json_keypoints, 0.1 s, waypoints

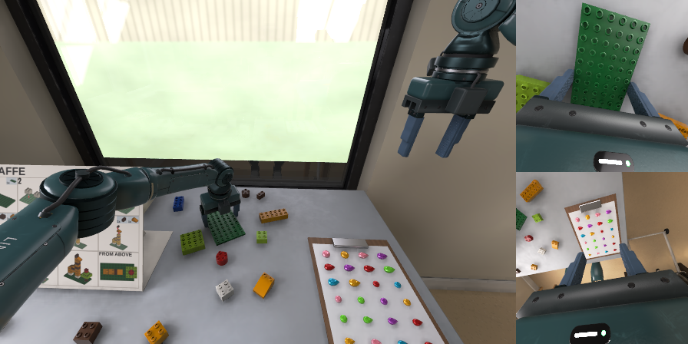R 486 -290 1088, 0 0 -100, 0 -100 0, 60. L 637 150 756, 19 10 -98, 50 -87 1, 95. Base. Camera 119 4 1254, 85 4 -52, 4 -100 0
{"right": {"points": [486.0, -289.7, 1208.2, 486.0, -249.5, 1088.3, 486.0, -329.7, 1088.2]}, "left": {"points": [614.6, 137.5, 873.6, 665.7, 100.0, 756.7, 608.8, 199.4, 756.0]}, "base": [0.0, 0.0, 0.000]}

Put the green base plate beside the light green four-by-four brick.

{"right": {"points": [485.5, -289.5, 1208.2, 485.5, -248.8, 1088.3, 485.5, -330.1, 1088.2]}, "left": {"points": [614.8, 137.3, 866.6, 663.7, 103.8, 749.8, 611.5, 195.1, 749.1]}, "base": [-0.5, 0.3, 0.000]}
